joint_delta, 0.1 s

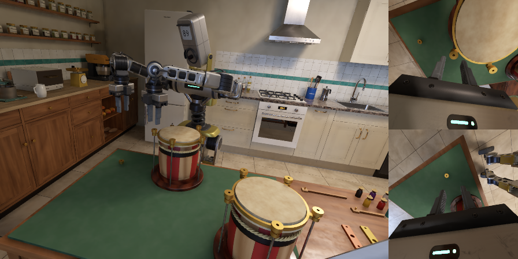R joints 117 42 -107 93 110 -91 142, 468 -208 282, 0 0 -100, -100 7 0, 36. L joints 104 5 -91 60 102 -97 -140, 515 0 282, 0 0 -100, 27 96 0, 36. Torso joints 475. Base. Camera 1212 463 572, -87 -34 -36, -40 91 8

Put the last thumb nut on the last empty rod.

R497500500501497502490500 L500502499500500500521500 B500500500
